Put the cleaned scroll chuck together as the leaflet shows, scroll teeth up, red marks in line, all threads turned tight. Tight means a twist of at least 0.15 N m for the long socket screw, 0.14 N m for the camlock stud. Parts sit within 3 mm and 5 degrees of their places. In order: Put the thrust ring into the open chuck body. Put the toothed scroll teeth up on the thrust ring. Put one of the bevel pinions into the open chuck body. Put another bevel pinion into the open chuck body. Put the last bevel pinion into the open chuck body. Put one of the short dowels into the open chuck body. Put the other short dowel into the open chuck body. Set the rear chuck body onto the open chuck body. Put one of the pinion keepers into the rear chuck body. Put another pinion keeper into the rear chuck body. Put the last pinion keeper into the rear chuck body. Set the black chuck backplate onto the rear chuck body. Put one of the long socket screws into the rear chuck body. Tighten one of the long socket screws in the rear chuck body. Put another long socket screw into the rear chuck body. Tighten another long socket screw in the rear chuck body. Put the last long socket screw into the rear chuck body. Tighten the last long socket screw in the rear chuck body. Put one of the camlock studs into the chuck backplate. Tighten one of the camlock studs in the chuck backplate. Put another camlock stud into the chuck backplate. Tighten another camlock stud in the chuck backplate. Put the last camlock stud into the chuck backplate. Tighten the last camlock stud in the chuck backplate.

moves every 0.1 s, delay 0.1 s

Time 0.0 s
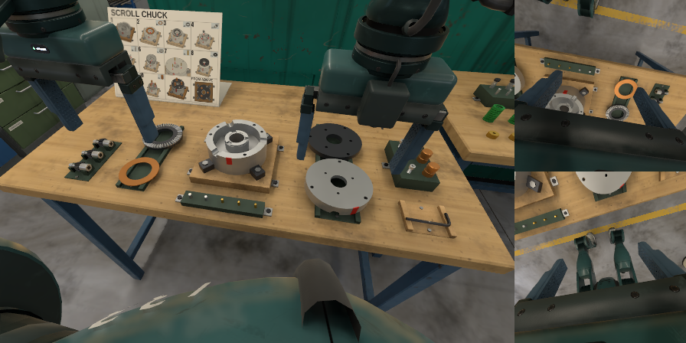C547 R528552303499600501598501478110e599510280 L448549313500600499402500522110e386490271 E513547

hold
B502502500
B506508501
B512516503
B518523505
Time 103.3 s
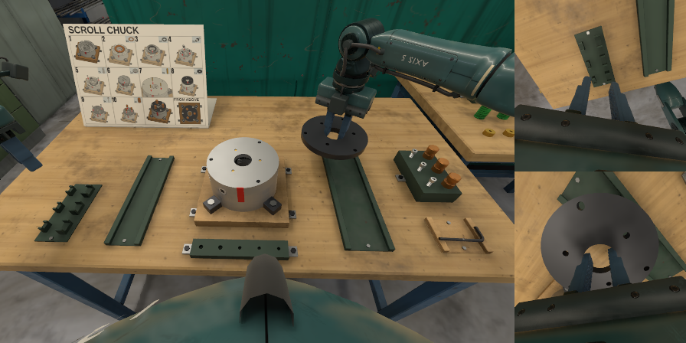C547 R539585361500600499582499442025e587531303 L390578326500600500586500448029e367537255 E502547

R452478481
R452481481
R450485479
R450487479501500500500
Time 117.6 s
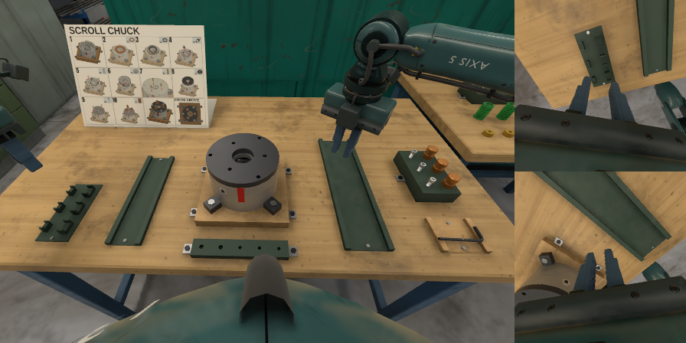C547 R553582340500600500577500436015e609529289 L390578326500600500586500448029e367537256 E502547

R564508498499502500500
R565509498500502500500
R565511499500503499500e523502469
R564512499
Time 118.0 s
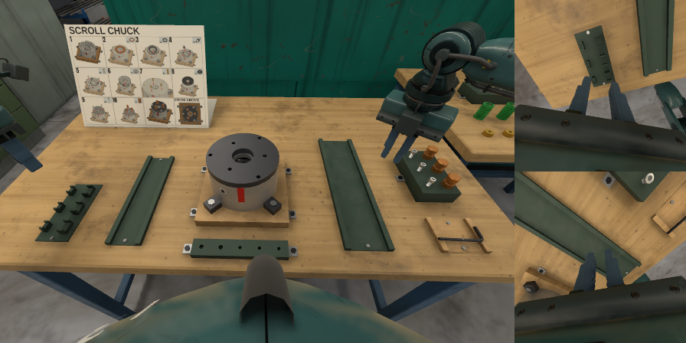C547 R581586339500600500575500434015e620531275 L390578326500600500586500448029e367537256 E502547

R557513499500502500500
R547515498500502500500
R531515499
R516513500
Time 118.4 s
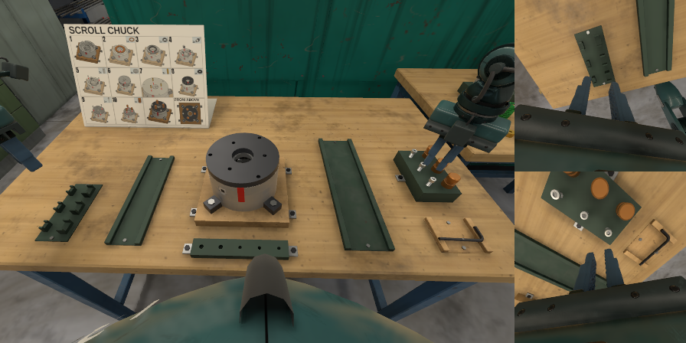C547 R600591339500600500573500432015e625534268 L390578326500600500586500448029e367537256 E502547

R506511500
R501509500
hold
R500501500
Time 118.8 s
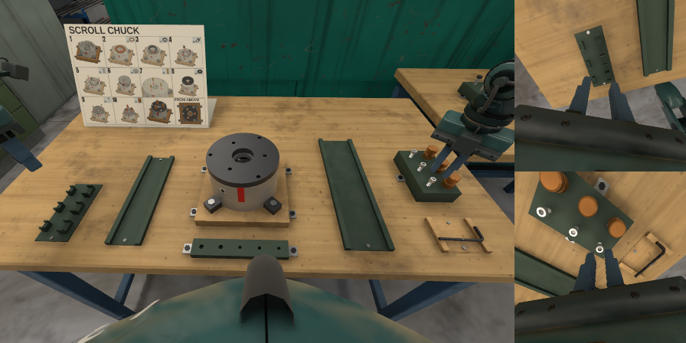C547 R603595339500600500573500432015e625535267 L390578326500600500586500448029e367537256 E502547

R500500500
hold
R500502500500500500508
R500507501
R500513501
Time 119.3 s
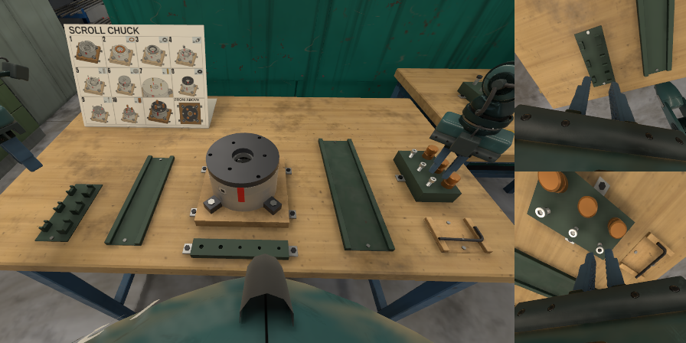C547 R603596339500600500573500432023e625535268 L390578326500600500586500448029e367537256 E502547

R500515501
R500513500
R500507500
hold
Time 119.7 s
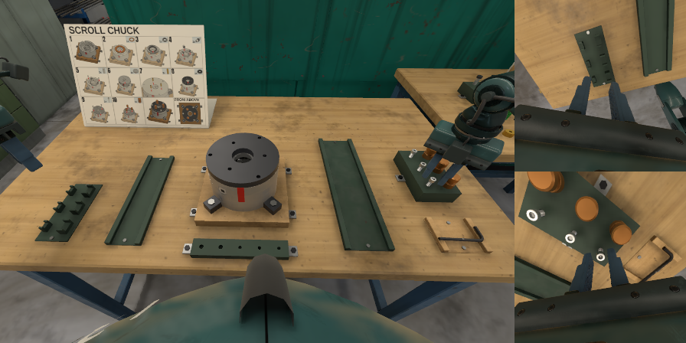C547 R603601339500600500573500432023e625537268 L390578326500600500586500448029e367537256 E502547

R500500500
hold
R500500499500500500477
hold
R500500500
hold
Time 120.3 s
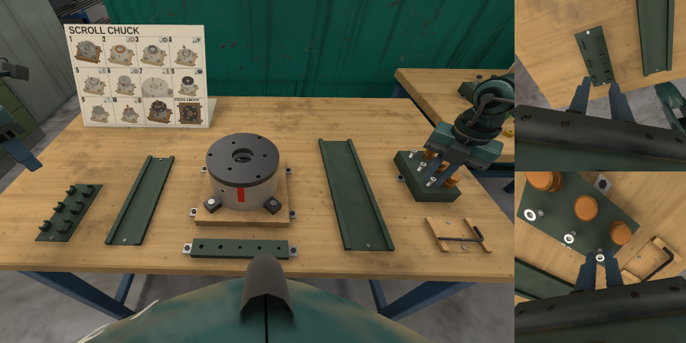C547 R603601339500600500573500432012e625537268 L390578326500600500586500448029e367537256 E502547

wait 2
R500498500
R500492500
R500485500
R499478500
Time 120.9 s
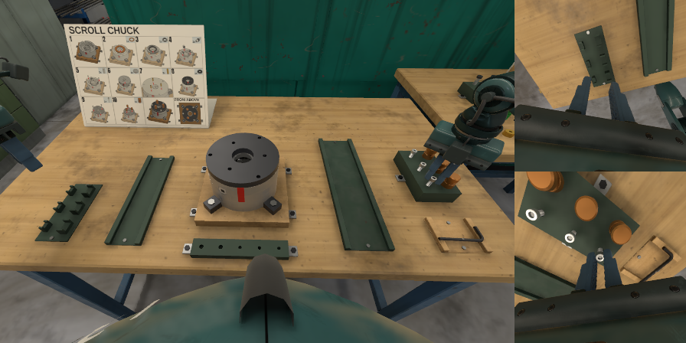C547 R603599339500600500573500432012e625536268 L390578326500600500586500448029e367537256 E502547

R495473501500499500500
R483471501500495500500
R469472501500490500500
R454474501500485500500e490487516
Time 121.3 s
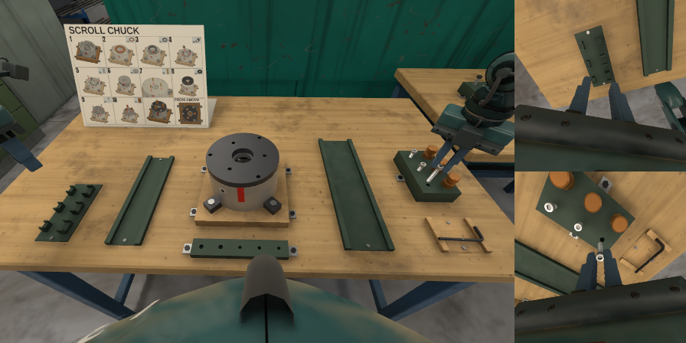C547 R598588339500600500577500436012e624533269 L390578326500600500586500448029e367537256 E502547

R444476502500482500500
R438479502499480500500
R437483502499480500500
R436484501500480501500
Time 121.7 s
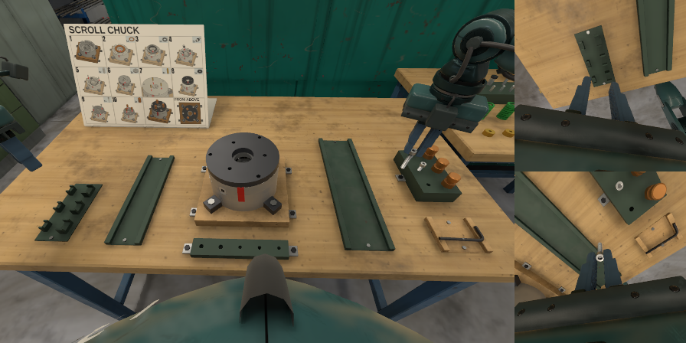C547 R571577340501600500592499462012e616528281 L390578326500600500586500448029e367537256 E502547

R436485501500480501500
R435486502500479501500
R435487502500479500500e460488531
R436488502500480500500
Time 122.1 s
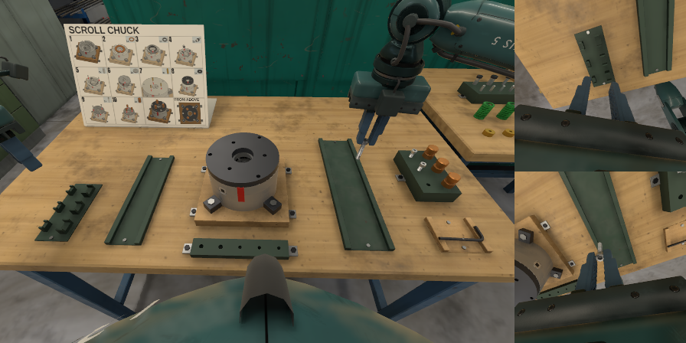C547 R543571340501600500600499491012e601524294 L390578326500600500586500448029e367537256 E502547

R435489501500480501500
R435491501500479501500
R435492502500479501500
R435492502501479501500
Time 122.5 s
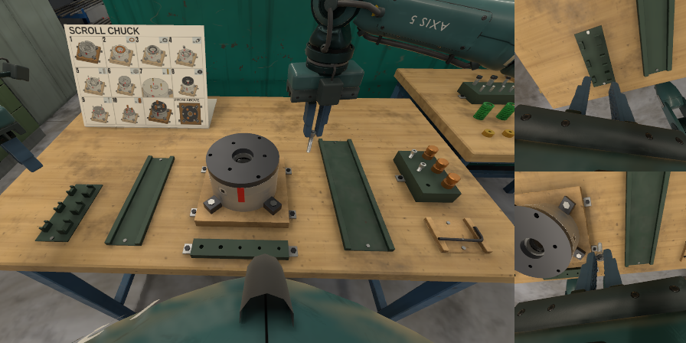C547 R519568341500600499598500518012e580522304 L390578326500600500586500448029e367537256 E502547

R435494501501479501500
R434495501501479500500
R436497502500480500500
R443500502500482501500
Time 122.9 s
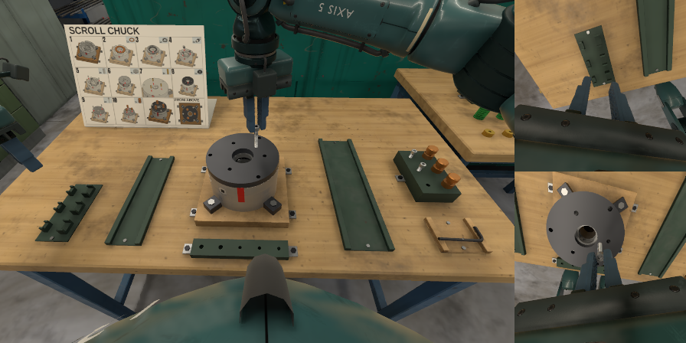C547 R491565341501600500588500547012e554521308 L390578326500600500586500448029e367537256 E502547

R453504502501485501500
R469508501501490501500
R484510501501495500500
R495510501
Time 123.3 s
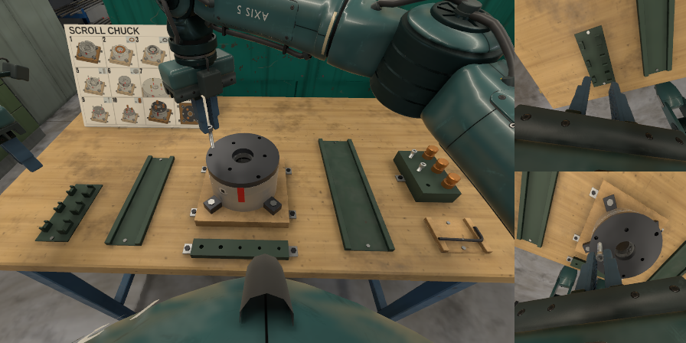C547 R474567341500600500578500563012e539522306 L390578326500600500586500448029e367537256 E502547

R499508501
R500505501
hold
hold
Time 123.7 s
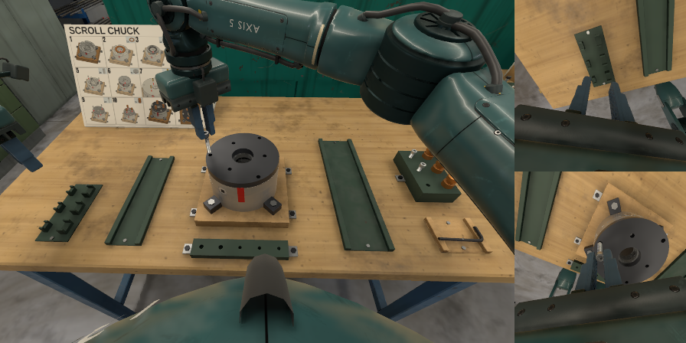C547 R473570342500600500577500564012e539524306 L390578326500600500586500448029e367537256 E502547

hold
R501501499
R502503499
R501504499
R501505500
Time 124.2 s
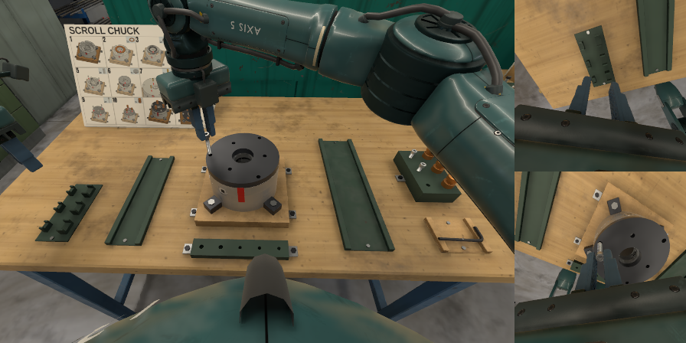C547 R473571341500600501577500564012e539524307 L390578326500600500586500448029e367537256 E502547

R500506500
R500506500
R500506500
R500506500
